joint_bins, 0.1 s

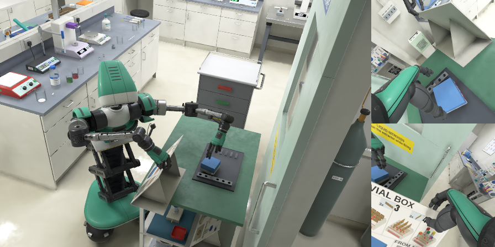R joints 127 20 -92 66 106 -66 18, 625 20 268, -6 15 -99, 84 55 4, 26, tips 15 26 124, 24 67 126, 7 67 126, -10 40 66, -21 39 59. L joints 93 66 -57 68 110 -93 -56, 552 416 151, -1 -1 -100, -47 88 -1, 96, tips 15 12 123, 24 -106 124, 7 -106 125, -10 -40 66, -21 -39 59. Torso joints 178. Base. Camera 1619 -602 1386, -65 48 -58, 54 84 9

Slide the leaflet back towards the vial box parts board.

127 128 128 128 128 128 128 70 128 128 128 128 128 128 128 128 128 128 128 128 128 128 128 128 128 128 128 128 128 128 255 128 128 128 128 128 128 128 128 128 128 128 128 128 128 128 128 128 128 128
